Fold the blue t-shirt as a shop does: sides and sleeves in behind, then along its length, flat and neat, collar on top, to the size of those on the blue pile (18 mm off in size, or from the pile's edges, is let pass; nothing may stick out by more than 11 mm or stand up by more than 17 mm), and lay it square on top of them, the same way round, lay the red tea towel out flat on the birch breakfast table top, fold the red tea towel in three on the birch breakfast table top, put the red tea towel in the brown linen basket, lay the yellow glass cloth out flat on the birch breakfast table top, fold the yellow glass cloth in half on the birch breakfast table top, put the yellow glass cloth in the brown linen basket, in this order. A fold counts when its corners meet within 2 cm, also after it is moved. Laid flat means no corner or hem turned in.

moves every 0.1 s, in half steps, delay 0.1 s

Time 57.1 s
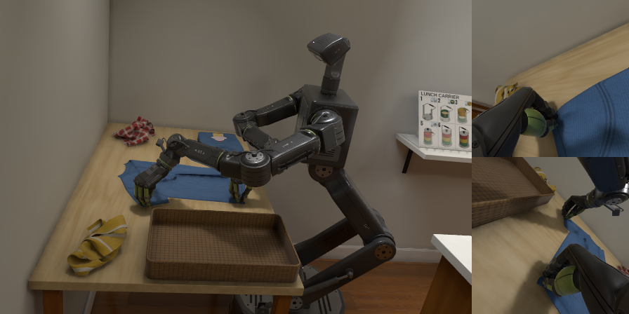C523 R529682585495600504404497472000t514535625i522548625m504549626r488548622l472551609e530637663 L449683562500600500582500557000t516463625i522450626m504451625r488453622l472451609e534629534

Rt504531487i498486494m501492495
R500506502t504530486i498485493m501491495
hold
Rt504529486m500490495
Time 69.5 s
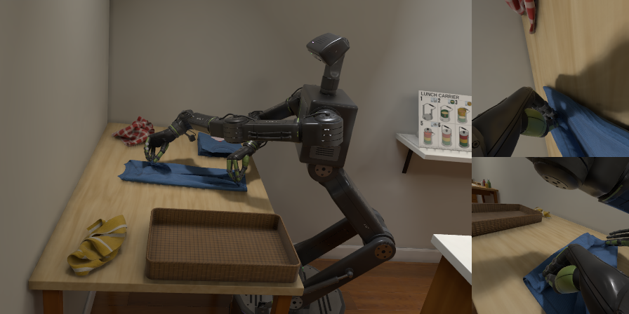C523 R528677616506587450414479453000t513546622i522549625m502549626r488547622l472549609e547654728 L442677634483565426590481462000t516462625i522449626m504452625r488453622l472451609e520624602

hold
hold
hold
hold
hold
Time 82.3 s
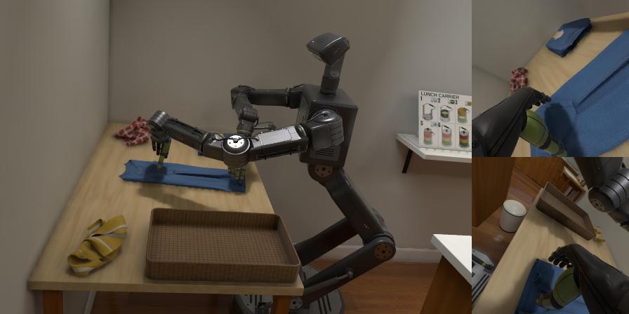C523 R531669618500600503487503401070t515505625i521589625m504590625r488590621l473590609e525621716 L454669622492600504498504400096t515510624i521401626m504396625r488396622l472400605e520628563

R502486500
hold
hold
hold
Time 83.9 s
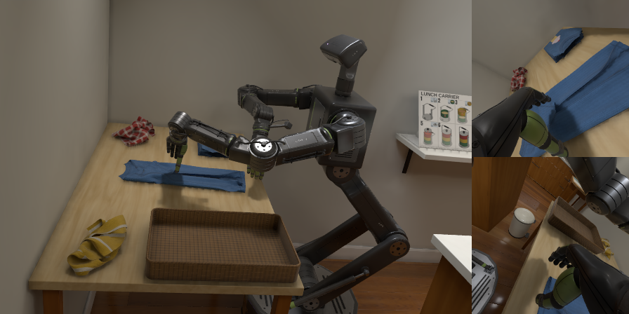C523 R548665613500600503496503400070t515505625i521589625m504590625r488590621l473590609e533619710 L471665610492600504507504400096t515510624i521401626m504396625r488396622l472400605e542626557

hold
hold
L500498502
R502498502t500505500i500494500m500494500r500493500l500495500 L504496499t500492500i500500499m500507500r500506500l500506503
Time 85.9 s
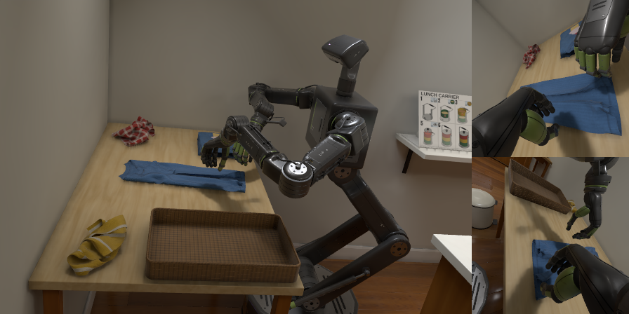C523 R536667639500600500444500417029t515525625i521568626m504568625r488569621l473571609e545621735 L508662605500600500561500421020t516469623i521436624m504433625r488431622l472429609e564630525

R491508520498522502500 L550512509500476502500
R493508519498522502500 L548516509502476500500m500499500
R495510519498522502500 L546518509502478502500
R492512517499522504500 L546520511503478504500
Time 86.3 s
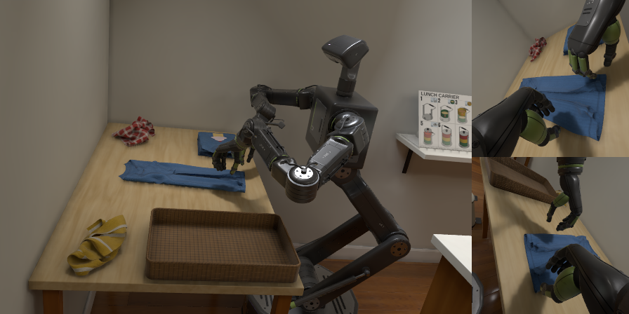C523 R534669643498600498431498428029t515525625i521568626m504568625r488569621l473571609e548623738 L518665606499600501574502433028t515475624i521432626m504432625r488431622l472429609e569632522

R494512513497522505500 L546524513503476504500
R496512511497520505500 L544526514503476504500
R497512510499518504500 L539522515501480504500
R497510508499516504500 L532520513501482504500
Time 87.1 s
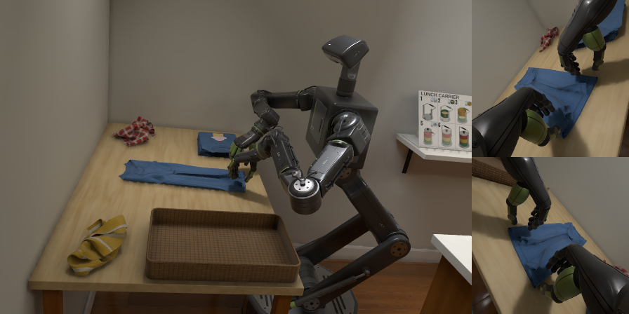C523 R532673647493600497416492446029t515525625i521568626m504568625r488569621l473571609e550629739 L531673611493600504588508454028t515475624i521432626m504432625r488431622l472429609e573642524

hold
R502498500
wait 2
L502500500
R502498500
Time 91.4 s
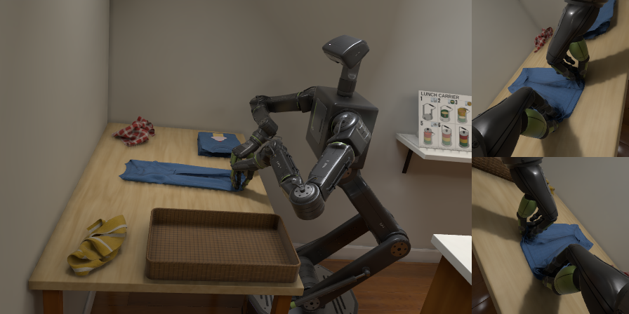C523 R531682642490599496419490442000t516537625i522551626m504553626r488548622l472548609e550635736 L531683614490599503586510450002t516463625i521446626m504448626r488453621l472451609e575647525

Lt503466484i498518492m501512495
Li499518492
hold
hold
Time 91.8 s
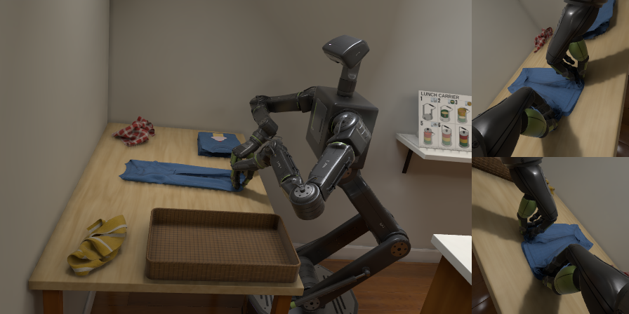C523 R531682642490599496419490442000t516537625i522552626m504553626r488548622l472548609e550635736 L531683614490599503586510450000t516461625i519445626m506449627r488453621l472451609e575647525

hold
R500494500501500496500 L500496498499500496500
R496480501 L496480499499500494500
R486462498499500494500 L486462498501500494500e478474501
R478448499499500494500 L480448499501500494500m499512493e472466500
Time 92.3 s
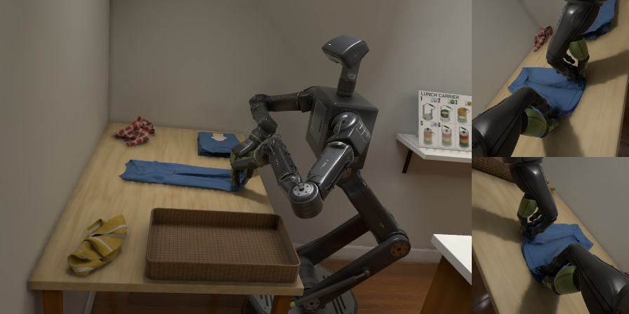C523 R530680642493600497419492442000t516537625i522552626m504553626r488547622l472548609e549634735 L530680613493600503586507449000t516461625i519445626m506449627r488453621l472451609e574646525

R469444498497502492500 L471446498503498493500
R464448499497504492500 L467450499503496493500
R457454498497506492500 L462454500505494493500
R453462499495508495500 L455460498505492495500
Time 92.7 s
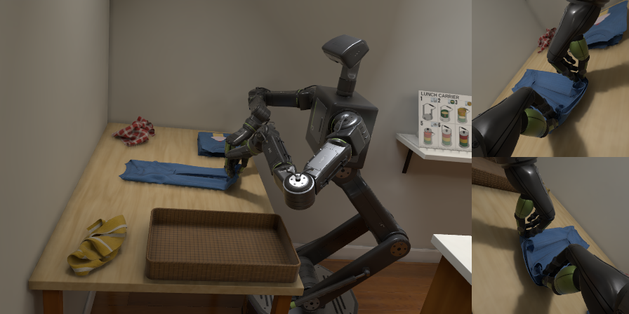C523 R523669642498600495417496444000t516537625i522552626m504553626r488547622l472548609e547626736 L524670613498600505587504451000t516461625i519445626m507449627r488453621l472451609e568639526

R447470500493508495500 L449470497506490497500
R445476500493508497500 L447476496508490497500
R451484499492508499500 L453484497508492499500
R459490498492508501500 L459488496508494501500
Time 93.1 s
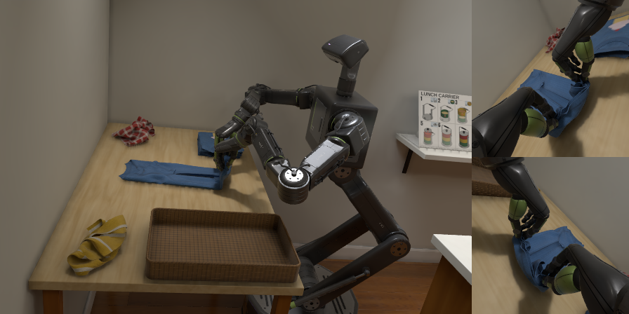C523 R512663641501600491414496449000t516537625i522552626m504553626r488547622l472548609e545622735 L513664613501600510590503457000t516461625i519445626m507449627r488453621l472451609e564637528

R470494500494506501500 L469492498507496503500
R480496501496504501500 L480496499504496501500
R490498501 L492498499
hold
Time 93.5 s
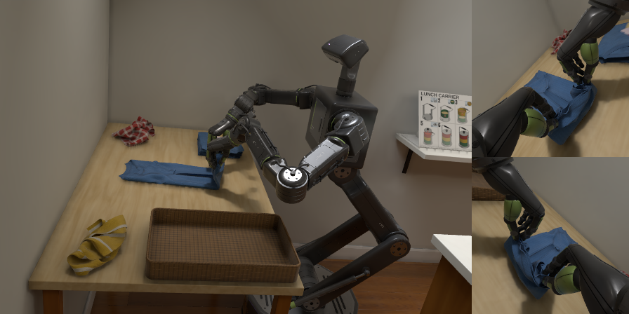C523 R505662641501599487412494453000t516537625i522552626m504553626r488547622l472548609e545622734 L507663612500599514592506460000t516461625i519445626m507449627r488453621l472451609e563637529

L502498500
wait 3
B506500500
B519500500
B533500500
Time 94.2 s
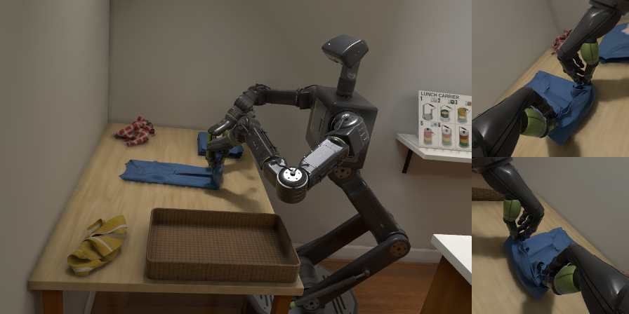C523 R505662641500599486412494453000t516537625i522552626m504553626r488547622l472548609e544622734 L506663612500599514592506461000t516461625i519445626m507449627r488453621l472451609e562637529

B541500500
B542500500
B536500501
B524500501
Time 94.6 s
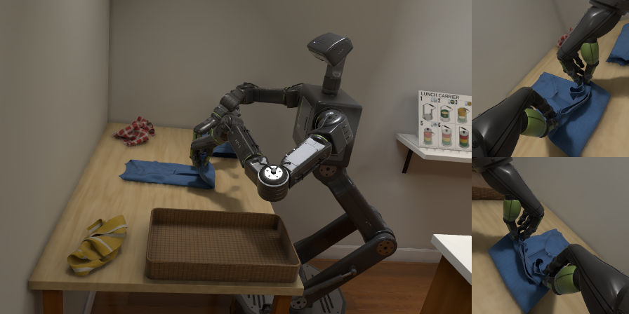C523 R488662640501599487412494453000t516537625i522552626m504553626r488547622l472548609e528622733 L489663611500599514592505461000t516461625i519445626m507449627r488453621l472451609e547637529

hold
hold
hold
hold
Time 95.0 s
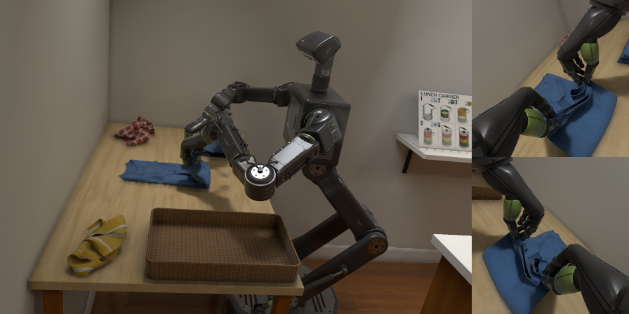C523 R483662640501599486412494452000t516537625i522552626m504553626r488547622l472548609e522622733 L484663611500599514592506461000t516461625i519445626m507449627r488453621l472451609e541637528

hold
hold
hold
hold
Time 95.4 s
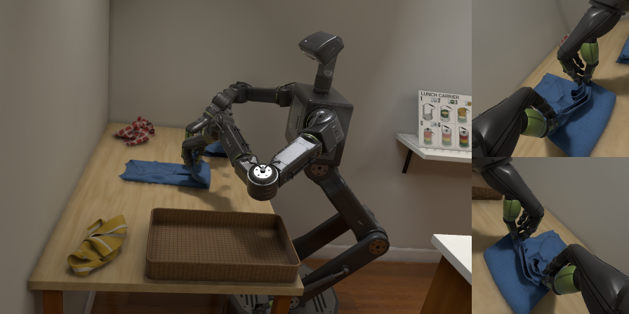C523 R482662640501599487412494452000t516537625i522552626m504553626r488547622l472548609e522622733 L484663611500599514592505461000t516461625i519445626m507449627r488453621l472451609e541637528

hold
hold
hold
R488500502498502500500 L488498500502498500500
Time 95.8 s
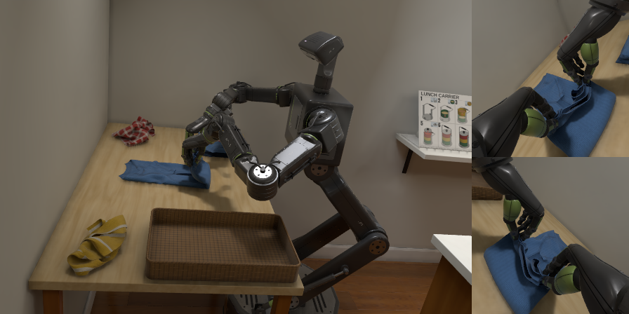C523 R483662640501599487412494452000t516537625i522552626m504553626r488547622l472548609e522622733 L484663611500599514592506461000t516461625i519445626m507449627r488453621l472451609e541637528

R476500502496504499500 L476498500504496499500
R462500502494508499500 L461498498506494499500
R452500503492510499500 L451500497508492501500
R446500504490510497500 L447502496510490501500
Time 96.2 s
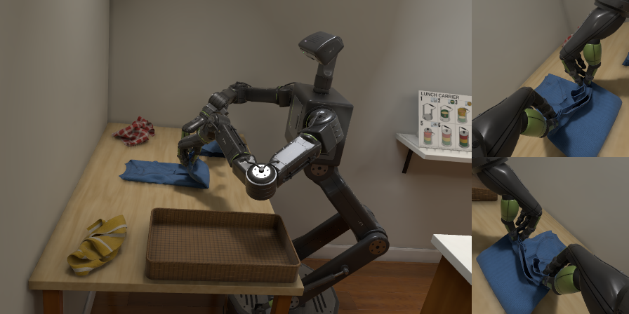C523 R478662640501599484411494455000t516537625i522552626m504553626r488547622l472548609e522623733 L479663611500599516593506463000t516461625i519445626m507449627r488453621l472451609e540637530

R446500504490510497500 L449502495510490499500
R448502502492510499500 L449502495508490499500
R450502501492510499500 L447500498508490501500
R448504502492510497500 L447504498508490499500
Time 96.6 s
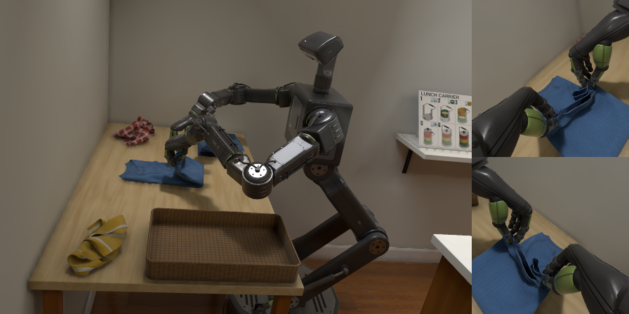C523 R466663640501597477408492462000t516537625i522552626m504553626r488547622l472548609e521624730 L467664610500597523595507470000t516461625i519445626m507449627r488453621l472451609e537638533

R448506502493510497500 L449506495508490499500
R449510499494510499500 L449508495506490499500
R449512499494510499500 L449510495506490499500
R449514499494510499500 L449514497506490499500
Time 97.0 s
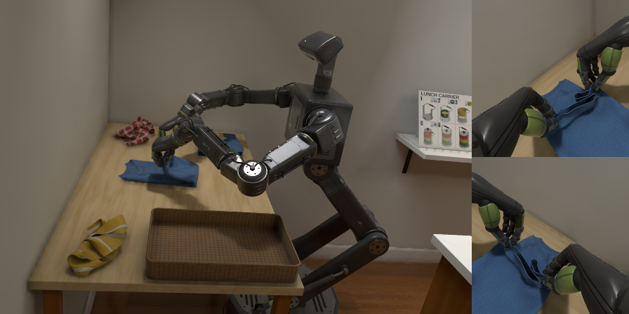C523 R454664640502596472405493470000t516537625i522552626m504553626r488547622l472548609e519625726 L456665610499596528597507478000t516461625i519445626m507449627r488453621l472451609e534639538

R451516499493510497500 L451516497506490499500
R457516498495508497500 L457514498506490499500
R465514499496506499500 L465512497504492499500
R476508500498506500500 L475510498502494500500
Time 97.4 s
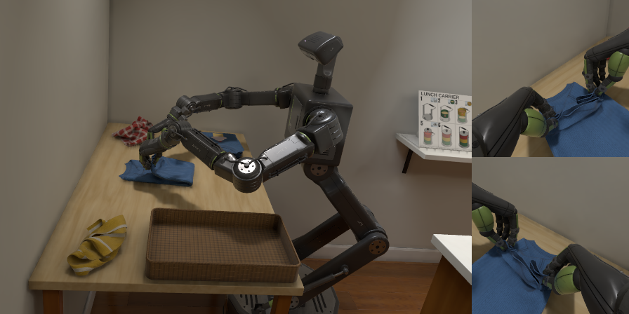C523 R443668640502595467403494476000t516537625i522552626m504553626r488547622l472548609e516627720 L445669609499595533599506485000t516461625i519446626m507449627r488453621l472451609e530639544

R484506500498504500500 L484506498502496500500
R492500499
L500498500
L502498502
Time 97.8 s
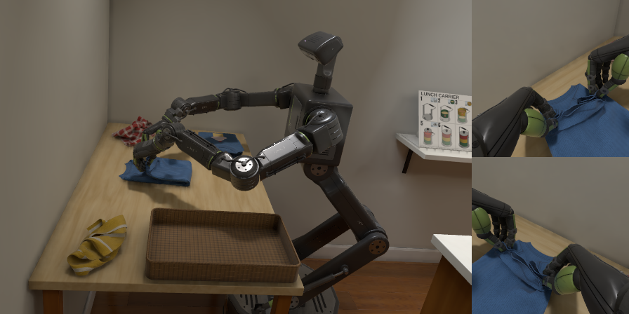C523 R439670639502594466402494479000t516537625i522551626m504553626r488547622l472548609e515628717 L440671609498594534599506488000t516461625i519446626m507449627r488453621l472451609e529640547

hold
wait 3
R494500501500502502500 L494500499500498500500
R486502500500504502500 L486502498500496502500
R478506499501506504500 L477504497501496504500e490492512
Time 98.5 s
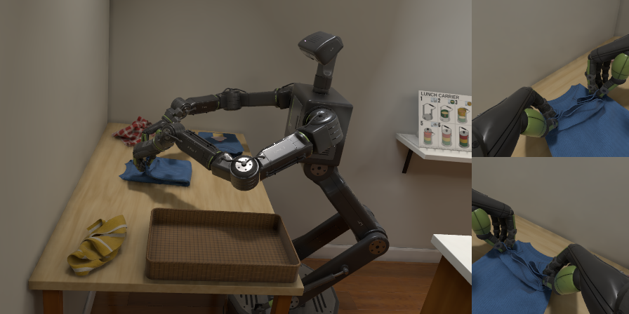C523 R439670639502594466402494479000t516537625i522551626m504553626r488547622l472548609e515628717 L440671609498594534599506488000t516461625i519446626m507449627r488453621l472451609e528640547

R470508500499506506500 L471506496499494504500
R470510500499508506500 L469508494499492506500
R470512502499508506500 L469512496501492506500
R476512502501508506500 L475514496501492506500
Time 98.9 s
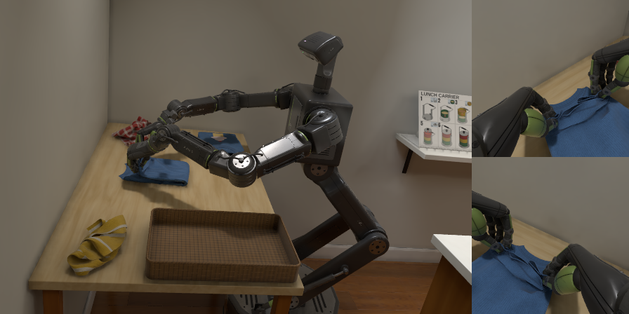C523 R433672639497594465402491483000t516537625i522551626m504553626r488547622l472548609e514628713 L434673608495594534599508492000t516461625i519446626m507448627r488453621l472451609e526638550

R480512503501506504500 L479510497499494506500
R486508500499504504500 L486508498499496504500
R492506501498504502500 L492504499501496504500
R496502501500502502500 L498502500
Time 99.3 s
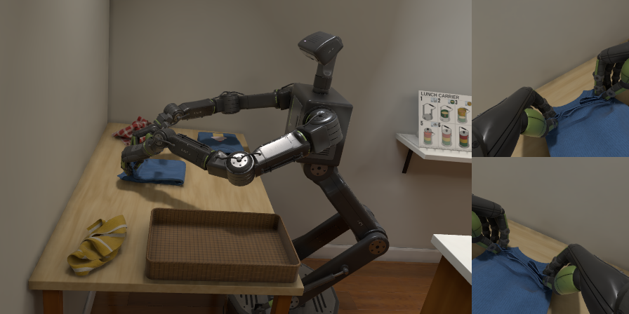C523 R427675640493594466401488488000t515538625i522551626m504553626r488547622l472548609e514630709 L428676608490594533599512497000t516461625i519445626m507448627r488453621l472451609e525639554

R500498500
hold
L502496500
hold
Rt504533484l500501500 Lt503468485m498512494
R500498500t502523490i498490495m500496496r499505501l499506501 L500498500t502479490i501510495m498505496r499495501l499495501
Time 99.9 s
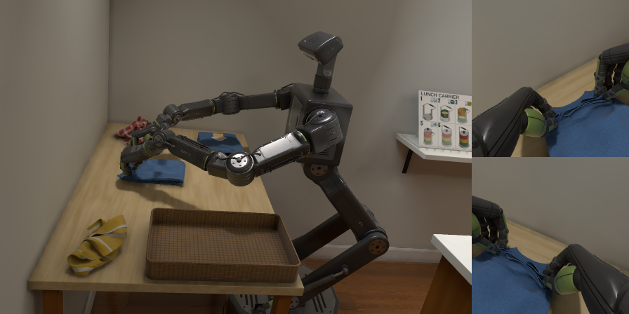C523 R426676640491593466401487489000t515538625i522551626m504553626r488547622l472548609e513630709 L427676607488593534599513498000t516461625i519445626m507448627r488453621l472451609e525640554

R498498500t500502497i499506500m499508499r499514501l499515501 L498498500t500499497i502495499m498491498r499484502l498488501
R496496501t499487499i499515500m500517500r500517500l500521501 L496498501t500515500i502488499m501483499r499480501l499482500
R496496501t500484500i499517500m500515500r500518499 L496498499t499518501i500485500r500485500l500484500
R496498499500502502500t500483501i500515499m500511500r501511499l501508499 L496496499t499518501i500487500m500487500r501493499l501491499
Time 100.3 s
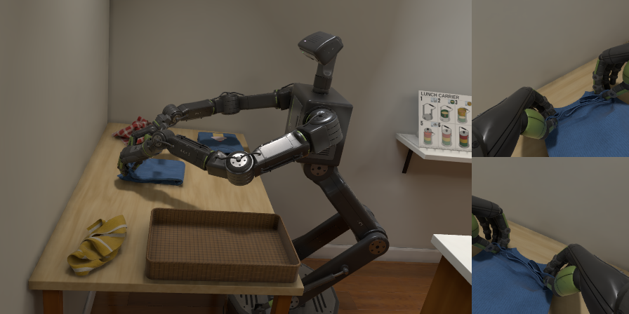C523 R425676640491594466401487489006t515538623i521557626m504560625r487558622l471562610e513630708 L427676607488593534599513498005t516461623i521441625m504441625r487440623l471440610e525639555

R494498499499502504500t500493500i500507499m500503499r500507500l501505499 L494496501499498504500t499508500i500494500m500494500r501495499l501493499
R492498501499502504500i500502500l501503499 L490498499t500502500i500499500m500497500
R490500501501502504500t500501500 L488502500501498504500t500499500
R486500498501502504500i500499500 L486500500501498506500i500501500
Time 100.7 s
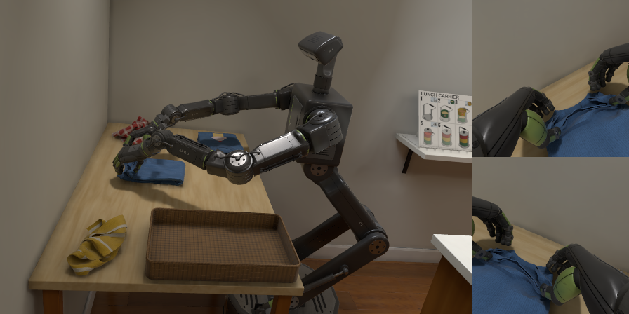C523 R423676640489593465402485490033t515523624i521571625m504570625r487570622l472572609e513630707 L425676607486593533599515499034t515478624i521429625m504430625r488431622l472429609e524639556

R484500498501502506500i500499500 L486500500499498506500
R484500498499502508500 L484500498499498506500i500501500
R484500500499502508500 L484498498499498508500
R486496500499502506500 L486496500499498508500
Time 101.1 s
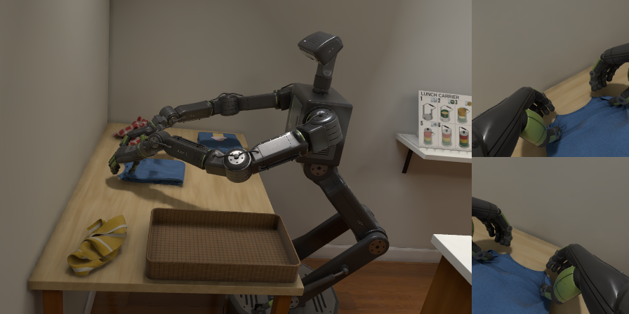C523 R419676639485593466402481492032t515524624i521570625m504570625r487570622l473573609e512630704 L421677607482593533598519500032t515477624i521430625m504430625r488430621l472428609e523639559

R490490499501502506500 L488490500501498506500
R494478499 L494478499
R500466500 L500464500
R508452503500498500500 L508452499498502500500
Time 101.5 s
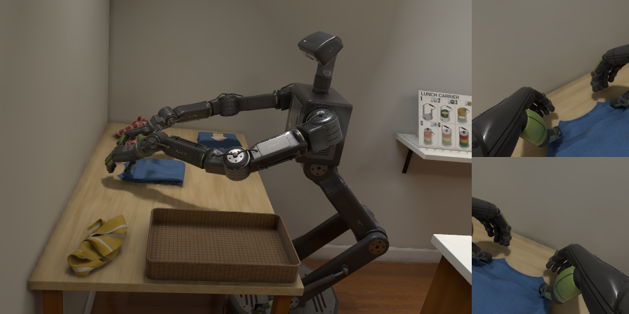C523 R416675639481592466403477493032t515524624i521570625m504570625r487570622l473573609e512630702 L417675607478592533597523501032t515476624i521430625m504430625r488430621l472428609e522638560

R519444507500496502500 L519444495498504500500
R536438509500494500500 L538440494498506500500
R554440510500494498500 L556440496500506498500
R568446512501492496500 L570448496499508496500e522492444
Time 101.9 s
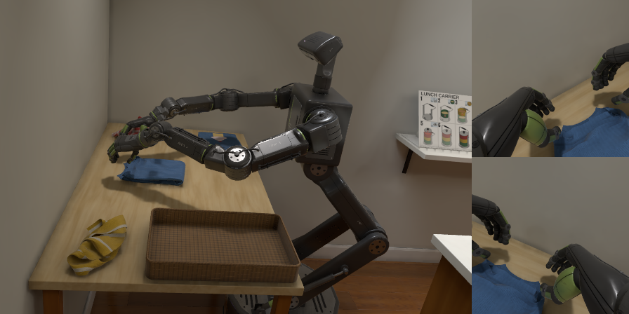C523 R420664640481592466403477490031t515524624i521570626m504570625r487570622l473573609e512625709 L421664606478592532597523499032t515476624i521430625m504429625r488430621l472428609e523636555

R577460513501490494500 L578460495499510494500e524492444
R581472512501490492500 L582474496499510492500
R578484511501490492500 L581486498501510492500
R568492508501492494500 L568492498501508494500
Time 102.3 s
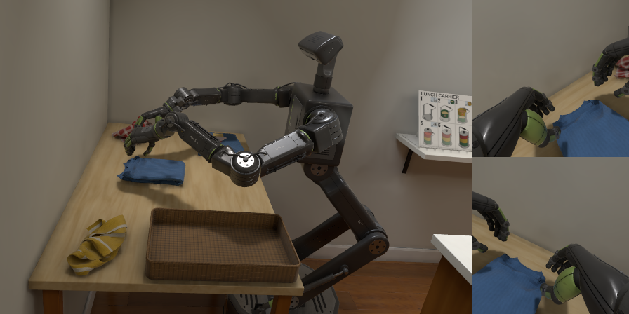C523 R435655643486593466403480484031t515524624i521570625m504570625r487570622l473573609e516622722 L437656605483593532598520493032t515476624i521430625m504430625r488430621l472428609e529635542

R552498507501494496500 L552496498499506496500
R529500504 L528500500
R510500503500498498500 L510500501
hold
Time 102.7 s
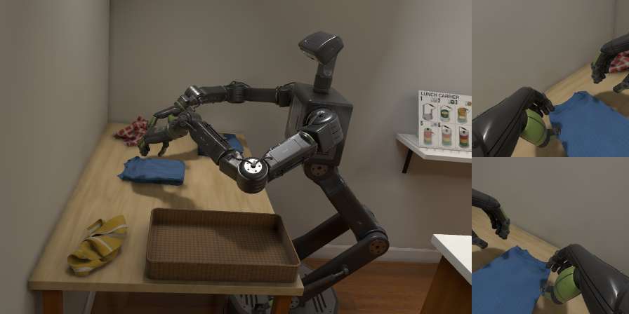C523 R446654644490593466404483480031t515524624i521570626m504570625r487570622l473573609e519622729 L448655604487593533598518489032t515476624i521430625m504430625r488430621l472428609e533636536

hold
R516498500502498500500t500498500i500502500m500501500r500502500l500501500 L517498504498502500500t500501500i500498500m500499500r500498500l500498500
R532502499504496501500 L533500507496502501500
R550508499509494505500 L548508509492504501500
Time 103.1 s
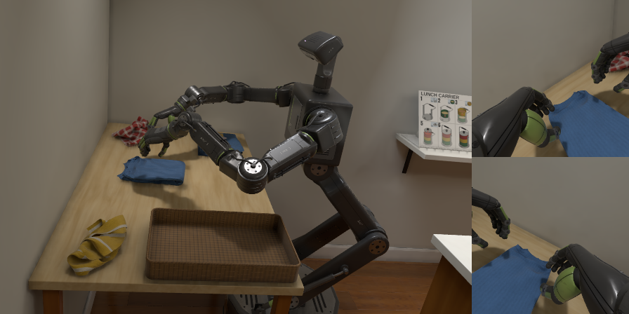C523 R447655645491594466404483479032t515524624i521570626m504570625r487571622l473573609e520622729 L449655605488594533598517488032t515477624i521430625m504429625r488429621l472427609e534636536

R558516497511492504500 L558514510488506502500
R560522497511492504500 L561520513488506504500
R558528496512492502500 L559528514488504502500
R552536496512492502500 L553536514488504500500e513508490
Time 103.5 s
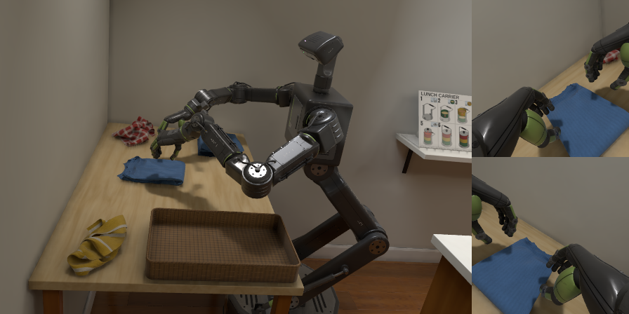C523 R458658644490595472405482473035t515522624i521572626m504571625r487572622l473574609e522623733 L460658607487596526597518483034t515477624i521428625m504429625r488428621l472426609e538638533

R546542495512494502500 L546540513488506500500
R538542496510496501500 L536540511488506500500
R530536496508496501500 L528538510490504499500
R520530497506496501500 L519530507
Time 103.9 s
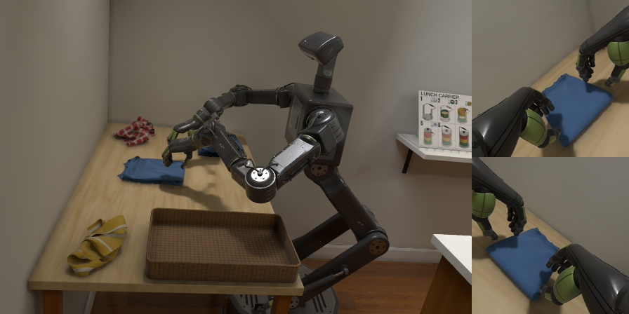C523 R468667644489597480407483468035t515522624i521572626m504571625r487572622l473574609e524626734 L470667609487598518596517478034t515477624i521428625m504429625r488428621l472426609e540641531

R512520498504498499500 L513520504496502501500
R506510499502500500500 L506510501
hold
R502498500
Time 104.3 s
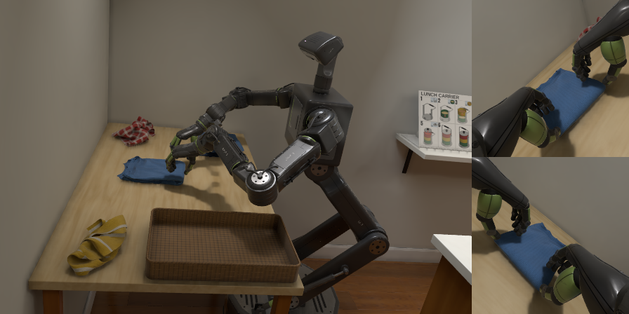C523 R471672644489598483407484466035t515522624i521572626m504571625r487572622l473574609e524628733 L473672610487598515596516476034t515477624i521428625m504429625r488428621l472426609e542643532

hold
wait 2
R503504495500496500500 L501508506500504500500
R507514491500492500500 L499518510500506500500
R505522491 L501526508500506500500
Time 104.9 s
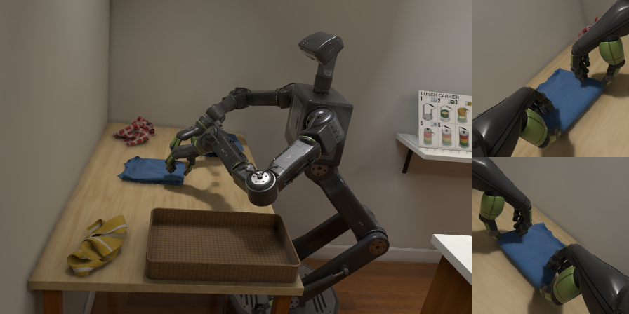C523 R471673643490598483408484464035t515522624i521572626m504571625r487572622l473574609e524629733 L473674611488598515595516475034t515477624i521428625m504429625r488428621l472426609e542643532

R504524497 L501526504
R502524500 L502524502
R502522502 L502520502
R502518500500500502500 L502518500
